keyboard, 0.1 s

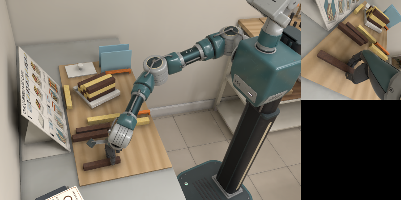R -53 1097 801, 6 98 -20, -28 21 94, 17, tips 15 28 124, 24 59 126, 7 61 124, -10 40 59, -21 39 54. Base. Camera 1128, 7 68 73, 100 -10 0

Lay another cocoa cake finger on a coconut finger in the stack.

> r11 w6 x15
